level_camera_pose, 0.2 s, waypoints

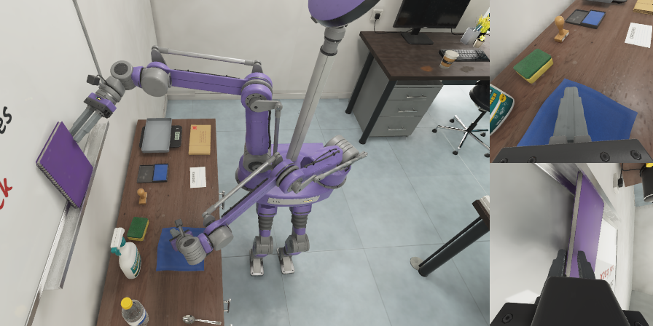R -455 654 636, -48 34 -81, 85 -5 -52, 21. L -222 1140 592, -45 64 62, 81 0 59, 0. Camera 1224, 5 76 65, 100 -6 0
R386663409452534419585495448021 L444785398455564562581500559000

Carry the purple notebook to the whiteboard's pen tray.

R385664409445533424579493440021
